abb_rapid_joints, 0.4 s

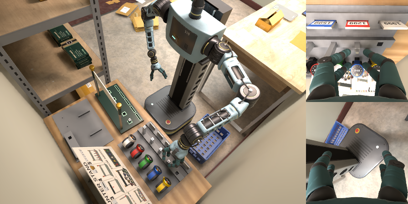R joints -23 52 -61 88 121 -9 6, 63 -167 562, 6 61 -79, 63 -64 -45, 112, tips 19 -66 131, 19 66 131, -19 66 131, -19 -66 131. L joints 97 73 -110 85 87 -53 -76, 568 464 926, 42 1 -91, -2 100 0, 27, tips 18 21 131, 19 -22 131, -19 -21 131, -19 21 131. Torso joints 697. Base. Camera 860 562 1880, -39 -36 -85, -78 62 9
T_ROB_R: MoveAbsJ [-23.3,51.9,-61.2,88.3,120.8,-8.6,6.4], vmax, fine, tool0;
T_ROB_R: g_MoveTo 111.7;
T_ROB_R: Set_thumb [18.6,-66.0,131.1];
T_ROB_R: Set_index [18.6,65.9,131.1];
T_ROB_R: Set_middle [-18.6,65.9,131.1];
T_ROB_R: Set_ring [-18.6,-65.9,131.1];
T_ROB_L: MoveAbsJ [97.4,73.0,-109.6,84.5,87.2,-53.3,-75.7], vmax, fine, tool0;
T_ROB_L: g_MoveTo 26.8;
T_ROB_L: Set_thumb [18.5,21.2,130.7];
T_ROB_L: Set_index [18.6,-21.7,130.8];
T_ROB_L: Set_middle [-18.6,-21.2,130.8];
T_ROB_L: Set_ring [-18.6,21.1,130.7];
Set_torso [697.2];
Set_base [0.0,0.0,0.0];

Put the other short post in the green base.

T_ROB_R: MoveAbsJ [-23.3,52.0,-61.4,88.4,120.7,-8.4,6.6], vmax, fine, tool0;
T_ROB_R: Set_thumb [18.6,-65.8,131.2];
T_ROB_R: Set_index [18.6,65.7,131.2];
T_ROB_R: Set_middle [-18.6,65.7,131.2];
T_ROB_R: Set_ring [-18.6,-65.7,131.2];
T_ROB_L: MoveAbsJ [95.7,71.2,-110.0,82.1,87.9,-51.3,-76.3], vmax, fine, tool0;
T_ROB_L: g_MoveTo 17.6;
T_ROB_L: Set_thumb [18.5,16.2,129.7];
T_ROB_L: Set_index [18.6,-13.7,128.8];
T_ROB_L: Set_middle [-18.6,-13.2,128.8];
T_ROB_L: Set_ring [-18.6,14.1,128.7];
Set_base [0.2,0.0,0.0];
